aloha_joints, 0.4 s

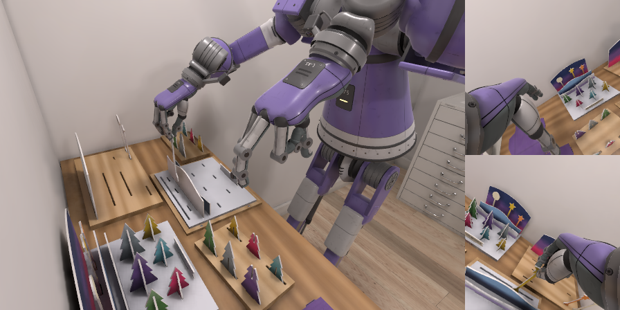R joints 49 51 -42 127 27 -84 53, 464 -195 1007, 10 -4 -99, 99 0 10, 0, tips 14 41 124, 24 54 125, 6 54 125, -10 42 56. L joints 118 63 -95 125 66 -75 66, 462 202 1136, 0 0 -100, -100 0 0, 96, tips 15 12 123, 23 -106 124, 6 -106 125, -10 -41 66. Torso joints 507. Base. Camera 688 436 1337, -47 -71 -52, -84 54 3
[2.061, 1.096, -1.661, 2.175, 1.144, -1.312, 1.145, 1.00, 0.015, 0.012, 0.123, 0.023, -0.106, 0.124, 0.006, -0.106, 0.125, -0.010, -0.041, 0.066, 0.852, 0.888, -0.733, 2.209, 0.472, -1.466, 0.924, 0.00, 0.014, 0.041, 0.124, 0.024, 0.054, 0.125, 0.006, 0.054, 0.125, -0.010, 0.042, 0.056, 0.507, 0.000, 0.000, 0.000]

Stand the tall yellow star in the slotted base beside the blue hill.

[2.061, 1.095, -1.661, 2.175, 1.144, -1.312, 1.145, 1.00, 0.015, 0.012, 0.123, 0.023, -0.106, 0.124, 0.005, -0.106, 0.125, -0.010, -0.041, 0.066, 0.806, 0.879, -0.750, 2.186, 0.407, -1.423, 0.949, 0.00, 0.017, 0.055, 0.118, 0.022, 0.047, 0.122, 0.006, 0.048, 0.122, -0.010, 0.041, 0.057, 0.507, 0.000, 0.000, 0.000]
